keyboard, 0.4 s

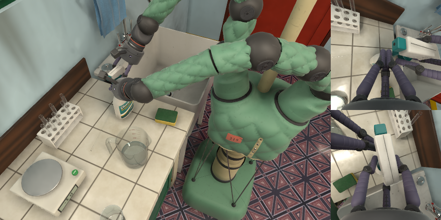R -181 650 679, -51 80 -32, -86 -47 21, 42. L -198 663 634, -56 58 59, 5 -69 72, 2. Camera 865, 1 78 62, 100 -1 0

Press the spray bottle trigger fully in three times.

R> x9 L> a10 r9 s45 x2
